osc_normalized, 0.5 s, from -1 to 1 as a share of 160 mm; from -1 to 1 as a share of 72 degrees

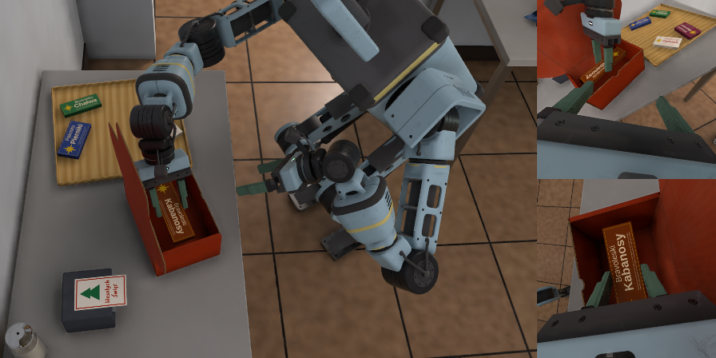R 678 96 85, 4 47 -88, 99 -11 -1, 50. L 503 151 150, 64 -52 -57, -77 -48 -42, 110. Base. Camera 958 743 1221, -37 -44 -82, -85 51 11

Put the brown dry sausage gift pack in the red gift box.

[0.004, -0.003, -0.374, 0.000, 0.000, 0.000, -0.20, 0.000, 0.000, 0.000, 0.000, 0.000, 0.000, -1.00, 0.000, 0.000, 0.000]
